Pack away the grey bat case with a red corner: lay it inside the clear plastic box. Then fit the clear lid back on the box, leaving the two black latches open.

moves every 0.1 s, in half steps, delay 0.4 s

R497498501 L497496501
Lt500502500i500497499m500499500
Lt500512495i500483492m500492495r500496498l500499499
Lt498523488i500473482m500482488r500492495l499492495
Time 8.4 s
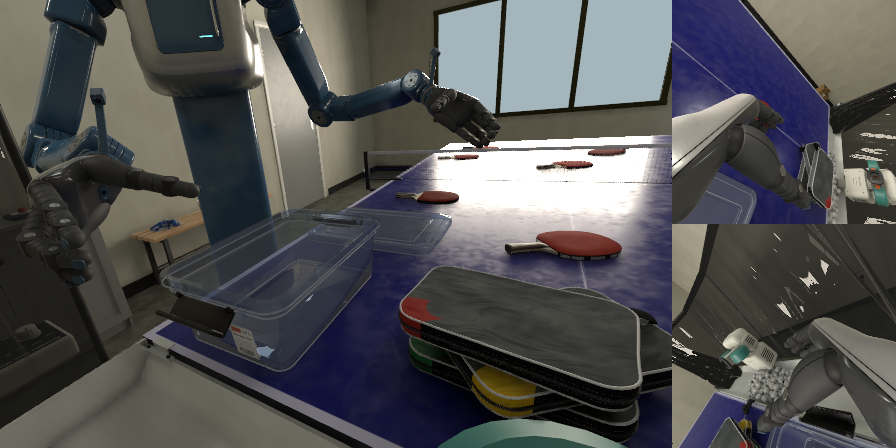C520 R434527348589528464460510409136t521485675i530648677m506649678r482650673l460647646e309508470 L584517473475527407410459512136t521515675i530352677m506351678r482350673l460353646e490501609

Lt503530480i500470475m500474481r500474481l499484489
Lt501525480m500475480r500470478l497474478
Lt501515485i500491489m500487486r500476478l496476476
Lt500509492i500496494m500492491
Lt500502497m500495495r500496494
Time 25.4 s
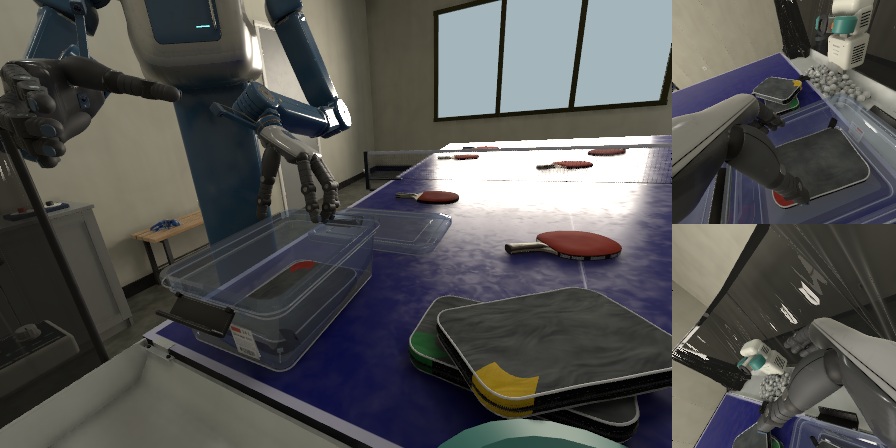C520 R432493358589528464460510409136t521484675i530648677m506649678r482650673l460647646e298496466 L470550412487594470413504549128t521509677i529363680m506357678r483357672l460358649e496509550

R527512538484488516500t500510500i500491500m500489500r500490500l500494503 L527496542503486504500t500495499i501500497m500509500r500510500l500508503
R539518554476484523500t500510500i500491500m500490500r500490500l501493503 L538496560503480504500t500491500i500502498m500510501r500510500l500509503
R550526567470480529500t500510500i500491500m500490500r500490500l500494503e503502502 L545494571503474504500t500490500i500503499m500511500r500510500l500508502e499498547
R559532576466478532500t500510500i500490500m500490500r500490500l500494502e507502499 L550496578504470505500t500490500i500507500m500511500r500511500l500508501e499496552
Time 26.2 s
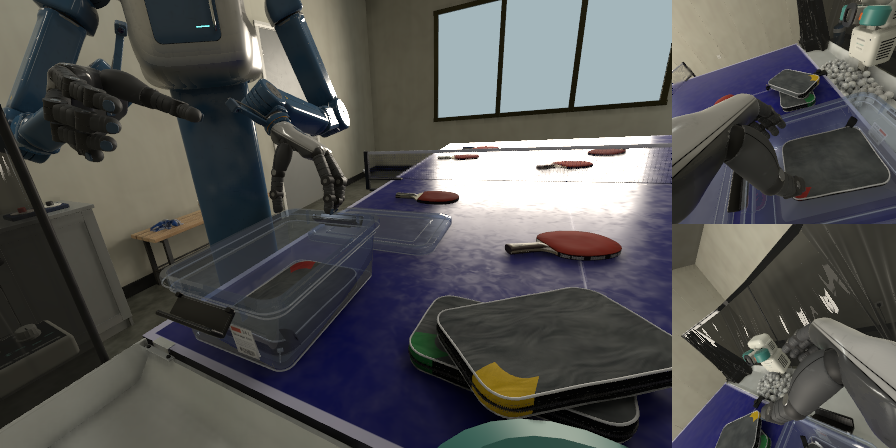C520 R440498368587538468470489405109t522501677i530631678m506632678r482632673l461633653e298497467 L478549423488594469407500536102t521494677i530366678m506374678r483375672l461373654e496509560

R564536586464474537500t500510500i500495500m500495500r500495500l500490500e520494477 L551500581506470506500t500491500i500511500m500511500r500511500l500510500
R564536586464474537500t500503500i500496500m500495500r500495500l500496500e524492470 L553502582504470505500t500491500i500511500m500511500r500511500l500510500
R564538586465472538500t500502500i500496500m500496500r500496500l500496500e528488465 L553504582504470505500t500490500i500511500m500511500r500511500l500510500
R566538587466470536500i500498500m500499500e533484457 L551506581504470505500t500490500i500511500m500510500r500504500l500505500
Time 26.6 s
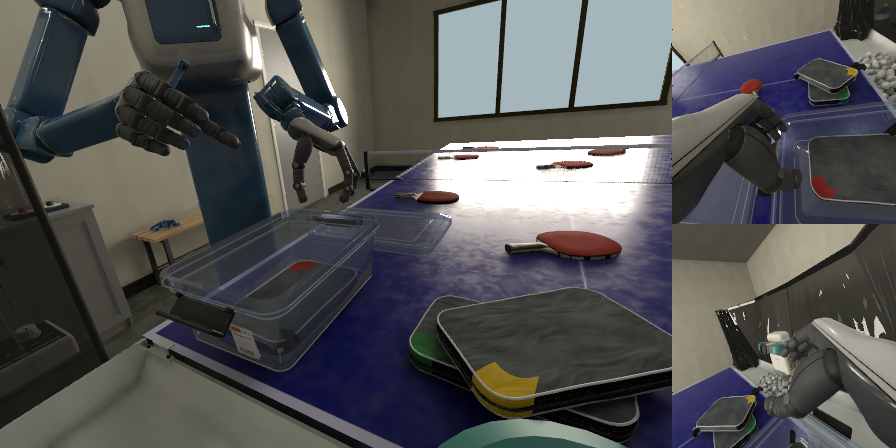C520 R453506385580551470493459409081t522515677i530617678m506618678r482618673l461623655e301498467 L489549440490595469401495516076t521481677i530379678m506388678r483389672l461386655e495507572

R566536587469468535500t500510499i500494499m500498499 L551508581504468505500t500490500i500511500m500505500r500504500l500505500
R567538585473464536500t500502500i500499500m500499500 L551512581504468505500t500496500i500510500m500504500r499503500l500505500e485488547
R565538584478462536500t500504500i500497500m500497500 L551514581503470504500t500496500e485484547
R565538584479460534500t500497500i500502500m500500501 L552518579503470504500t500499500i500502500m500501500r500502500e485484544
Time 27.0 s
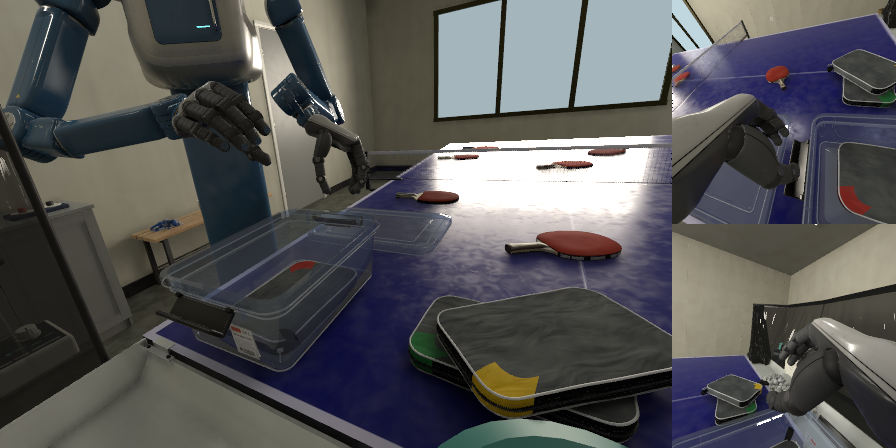C520 R468516405569565468526437427065t522522677i530609678m506609678r482610673l461613655e308496461 L501550458492595469401489493046t521467677i530395678m506404678r483405672l461401655e492504588

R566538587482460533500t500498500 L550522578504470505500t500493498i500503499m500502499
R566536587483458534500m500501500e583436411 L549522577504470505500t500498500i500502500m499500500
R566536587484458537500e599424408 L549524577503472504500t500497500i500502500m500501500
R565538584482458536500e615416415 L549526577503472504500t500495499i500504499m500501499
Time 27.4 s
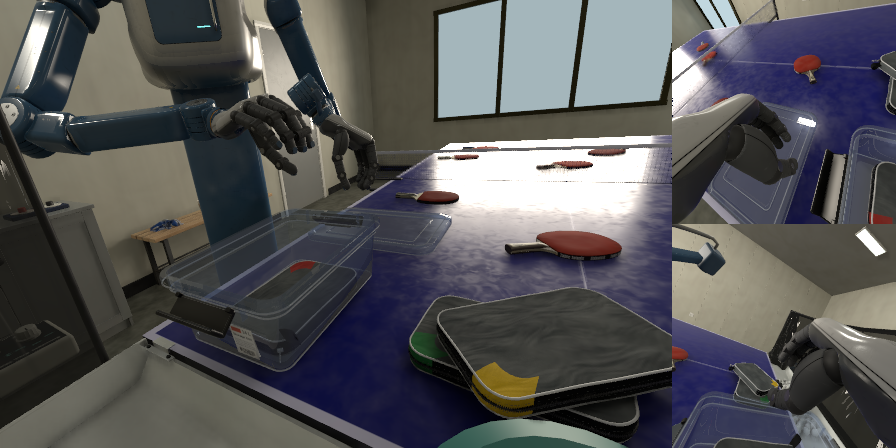C520 R480524420560573469553434447059t521527676i530607678m506608678r482609673l461612655e315492452 L511552472494595469404486474032t521461677i530406678m506409678r482408672l461405655e490501596

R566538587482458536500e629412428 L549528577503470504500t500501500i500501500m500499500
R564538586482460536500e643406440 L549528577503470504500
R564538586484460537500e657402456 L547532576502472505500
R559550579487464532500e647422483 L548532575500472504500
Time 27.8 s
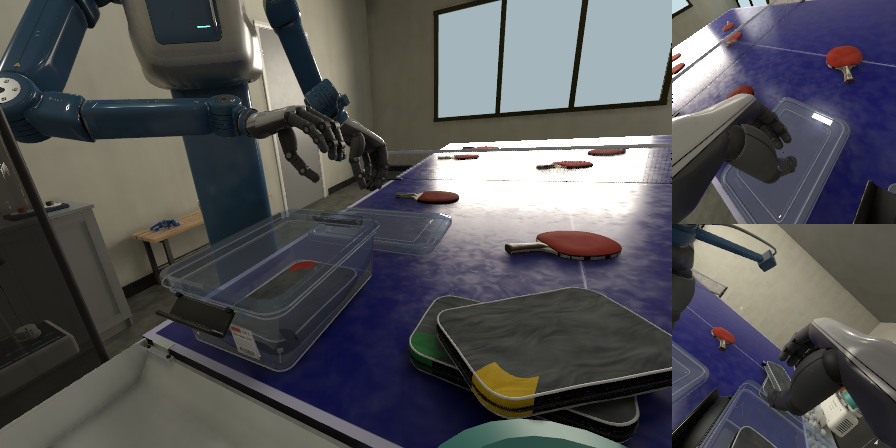C520 R493532438550582472579444475061t521525676i530608678m506608678r482609673l461612655e331482437 L522557488497595470413483455026t521457677i530408678m506410678r482409672l461406655e485498606

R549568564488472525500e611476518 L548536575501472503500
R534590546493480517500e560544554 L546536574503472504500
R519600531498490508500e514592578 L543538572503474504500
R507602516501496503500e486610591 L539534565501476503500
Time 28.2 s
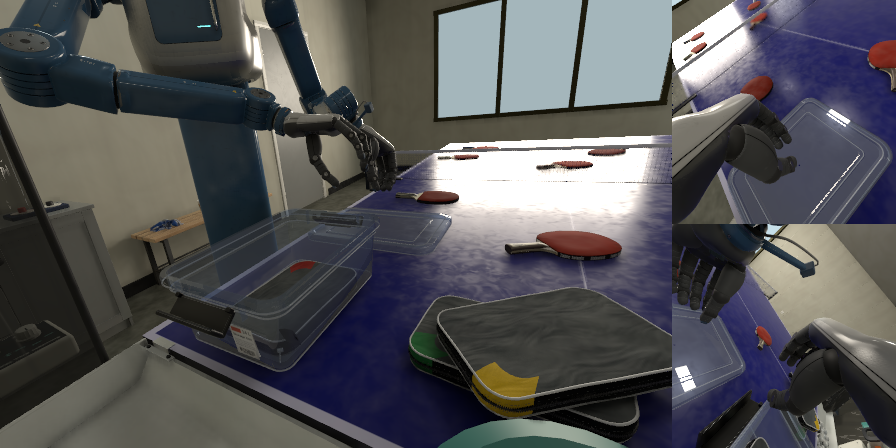C520 R507542455536589472593464507062t521525676i530608678m506608678r482609673l461612655e359465426 L532564503498595470424479438027t521457676i530409678m506409678r482409672l461406655e480495612

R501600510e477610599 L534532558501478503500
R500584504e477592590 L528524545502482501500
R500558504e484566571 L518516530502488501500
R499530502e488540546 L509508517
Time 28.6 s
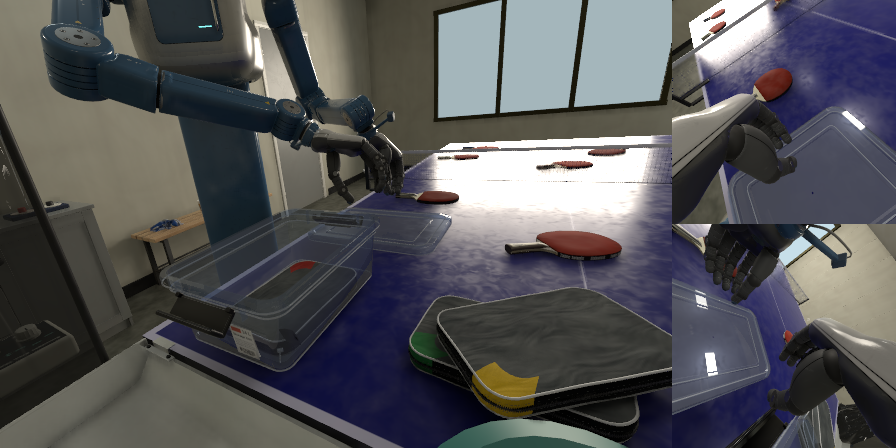C520 R515559465528592471595479523062t521525676i530608678m506608678r482609673l461612655e373469434 L543572518501595470439477425027t521458676i530409678m506409678r482409672l461406655e476493616

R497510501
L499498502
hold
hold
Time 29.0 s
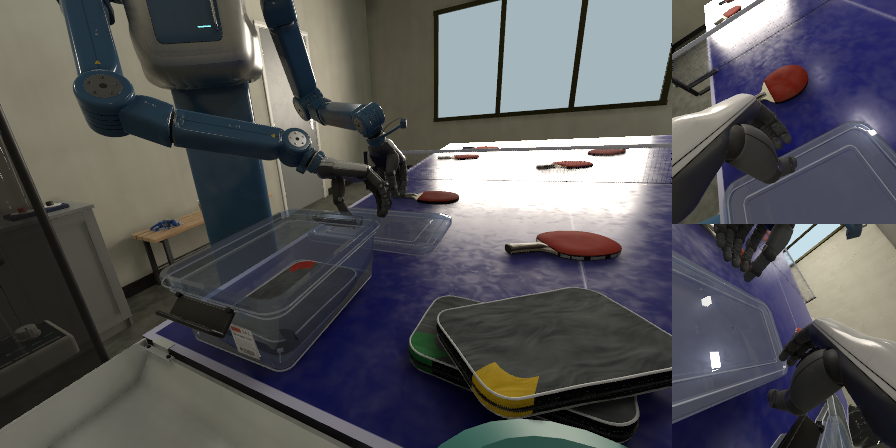C520 R516577467527592471595479524062t521525676i530608678m506608678r482609673l461612655e370488452 L549578528502595470450475417027t521458676i530409678m506409678r482409672l461406655e474493616

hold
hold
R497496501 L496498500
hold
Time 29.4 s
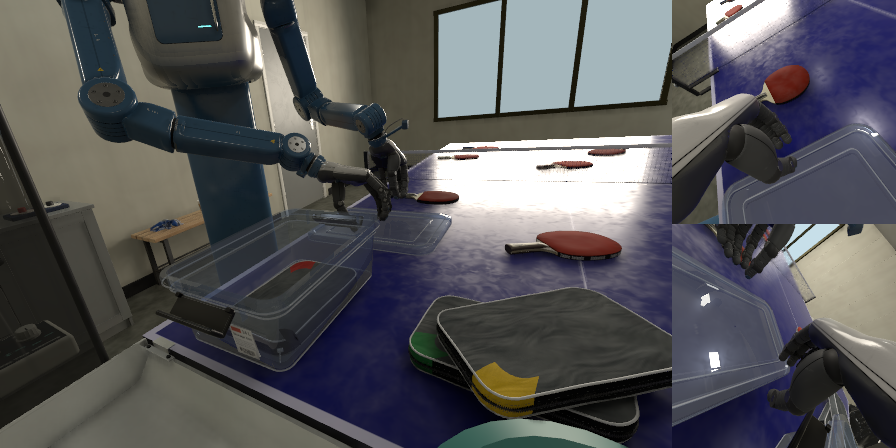C520 R515578467528592471595479524062t521525676i530608678m506608678r482609673l461612655e369489453 L549578529502596471449476417027t521458676i530409678m506409678r482409672l461406655e474493616

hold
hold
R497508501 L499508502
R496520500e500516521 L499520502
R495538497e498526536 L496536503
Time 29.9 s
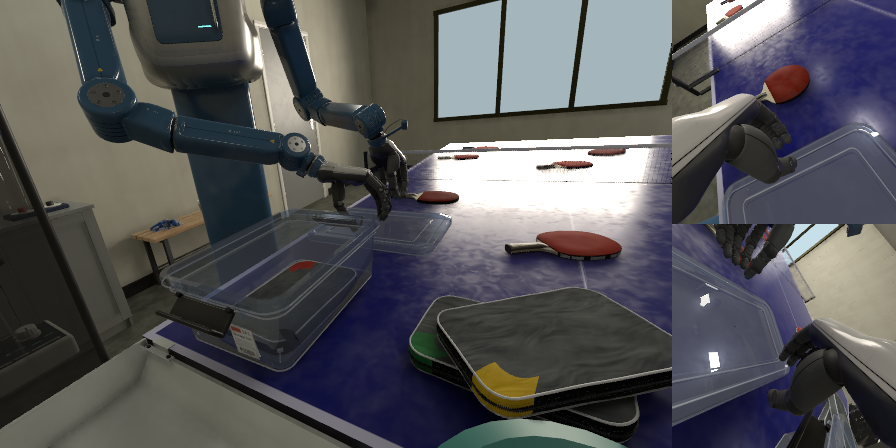C520 R515578467528592471595479524062t521525676i530608678m506608678r482609673l461612655e369489453 L549578528502596471449476417027t521458676i530409678m506409678r482409672l461406655e474493616

R495546497e500530546 L497546501
R495546497e504526546 L497546501
R496538503e508520539 L496538500
R502522508e511512529 L491522495501498498500
R507508516 L488508489
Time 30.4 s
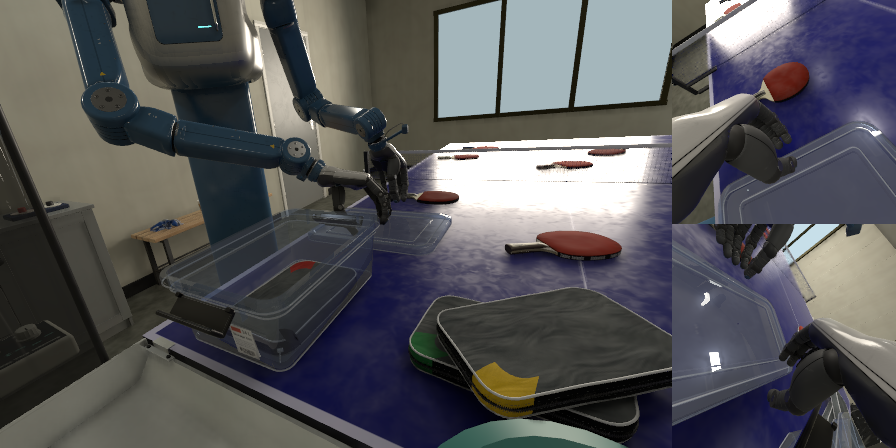C520 R515582466528592472595479523062t521525676i530608678m506608678r482609673l461612655e368492457 L549583528502596471449476417027t521458676i530409678m506409678r482409672l461406655e473494615

R508498518 L488498484
R505498516 L489498487
L493498492m500501500
R502498505
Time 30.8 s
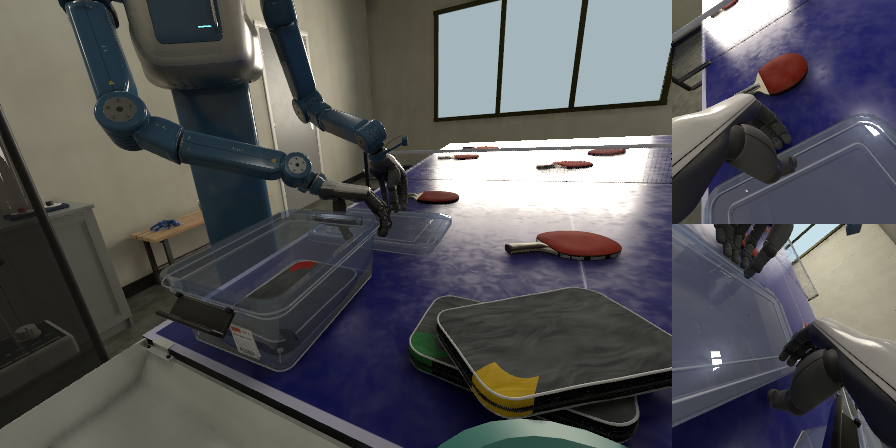C520 R515591467528592472595479524062t521525676i530608678m506608678r482609673l461612655e370496465 L548591528503596471450476417027t521458676i530409678m506409678r482409672l461406655e472497612

hold
R500496504t504504500
R498496503 Lm500503499
R497498501t505505500 L499500502i500502499
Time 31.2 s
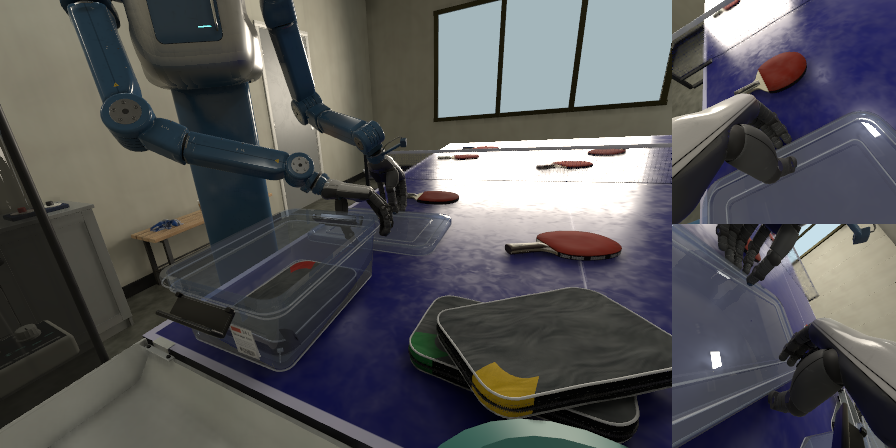C520 R516591469528592471595479524065t519522676i530608678m506608678r482609673l461612655e371497466 L547591526503596472450477417028t521458676i530408678m506408678r482408673l461406655e472497611

R497500498 L500502504
R497502498t505506500 L500504504m500503499
R497504501 L496504503i500501500
R500504504t504504500 L495502497
R504500509 L492500493
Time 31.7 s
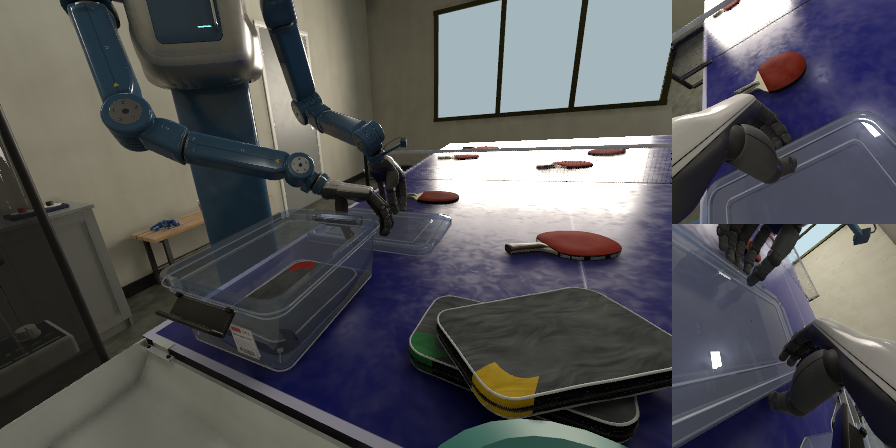C520 R516591469528592471595479524064t520523676i530608678m506608678r482609673l461612655e371497466 L547591526503596472450477417027t521458676i530409678m506409678r482408672l461406655e472497611

hold
Li500501500
R501498507
Rt506505500
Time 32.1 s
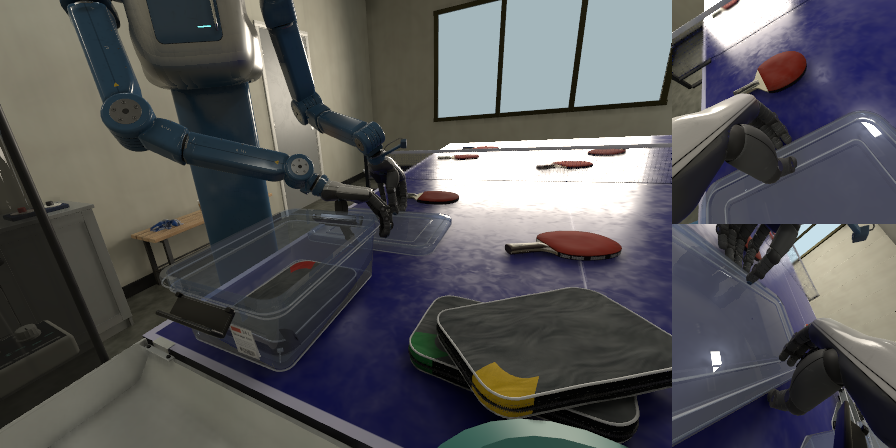C520 R516592468528592471595479524062t521525677i530608678m506608678r482609673l461612655e371497466 L547592526503596471450477417027t521458676i530410678m506409678r482409672l461406655e472498610

R501494507t506506500 L495498497m501503500
R501482507 L495486497i500502500e507498504
R499466506t507506500 L496468495m500504500e510494508
R497436501t506507500 L493438492m500505499e509492509
R493410496t506508499 L487412486i500503499r500502500e506492510
R490390492t505509499 L483392481i500503499e510494508
